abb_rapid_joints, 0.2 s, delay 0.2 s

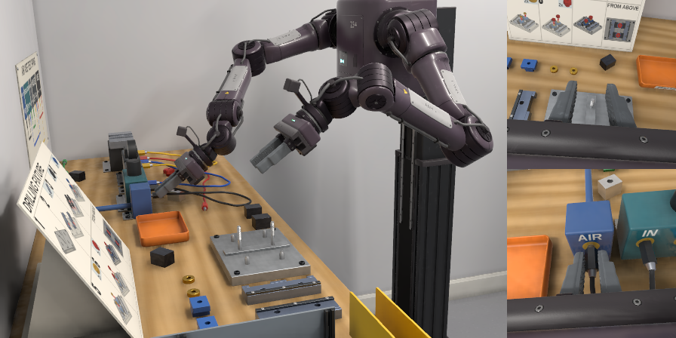R joints 77 3 -111 63 -31 -48 -44, 685 40 908, 81 0 -58, 0 -100 1, 15. L joints -11 38 34 119 -63 -36 -112, 519 420 1059, 82 0 -58, 0 -100 0, 34. Torso joints 788. Base. Camera 825 1514 1358, -25 -93 -26, -96 27 -4
T_ROB_R: MoveAbsJ [77.3,2.5,-111.4,62.9,-30.9,-47.6,-43.7], vmax, fine, tool0;
T_ROB_R: g_MoveTo 15.4;
T_ROB_L: MoveAbsJ [-10.8,37.8,34.4,119.3,-62.7,-35.7,-111.9], vmax, fine, tool0;
T_ROB_L: g_MoveTo 34.4;
Set_torso [788.1];
Set_base [0.0,0.0,0.0];

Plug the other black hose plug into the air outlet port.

T_ROB_R: MoveAbsJ [76.8,0.2,-111.3,56.0,-29.5,-43.1,-46.1], vmax, fine, tool0;
T_ROB_R: g_MoveTo 0.4;
T_ROB_L: MoveAbsJ [-10.1,38.2,33.5,118.3,-62.3,-35.8,-112.3], vmax, fine, tool0;
Set_base [-0.5,-0.1,0.0];
